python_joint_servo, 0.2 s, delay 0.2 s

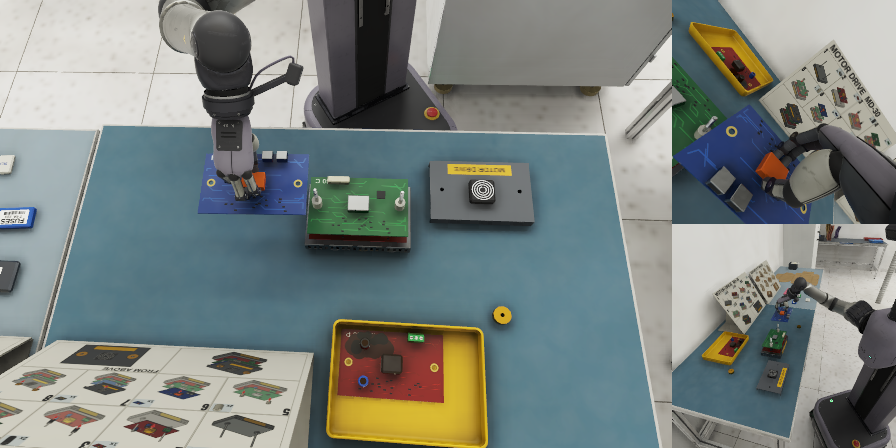R joints 146 116 64 121 -119 -94 32, 360 -456 150, 0 0 -100, 85 -52 0, 21, tips 13 22 104, 21 55 105, 6 55 105, -8 35 47. Torso joints 621. Base. Camera 711 -471 775, -34 13 -93, 47 88 -5
arm.servo_j([2.555, 2.022, 1.124, 2.108, -2.077, -1.636, 0.558])
arm.gripper.move(0.021)
arm.move_thumb(0.013, 0.022, 0.104)
arm.move_index(0.021, 0.055, 0.105)
arm.move_middle(0.006, 0.055, 0.105)
arm.move_ring(-0.008, 0.035, 0.047)
torso.move(0.621)
base.move(0.000, 0.000, 0.000)

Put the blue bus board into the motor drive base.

arm.servo_j([2.546, 1.695, 0.957, 2.172, -2.011, -1.581, 0.973])
arm.gripper.move(0.006)
arm.move_thumb(0.015, 0.043, 0.097)
arm.move_index(0.019, 0.043, 0.101)
arm.move_middle(0.005, 0.046, 0.101)
arm.move_ring(-0.008, 0.036, 0.047)
